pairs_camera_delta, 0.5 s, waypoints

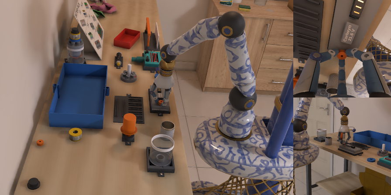R 69 17 1667, -10 83 56, 98 19 -10, 21, tips 0 -19 146, 15 10 146, -17 9 147. Base. Camera 994, 9 -83 -56

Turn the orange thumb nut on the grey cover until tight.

position x=+0 y=-2 z=-2 rotation rx=+5.6 ry=-45.5 rz=-30.6 grip=+6 thumb thumb_x=+0 thumb_y=-3 thumb_z=-1 index index_x=+3 index_y=+1 index_z=-1 middle middle_x=-2 middle_y=+3 middle_z=-1 | base forward=+0 left=+0 turn_left=+0.0
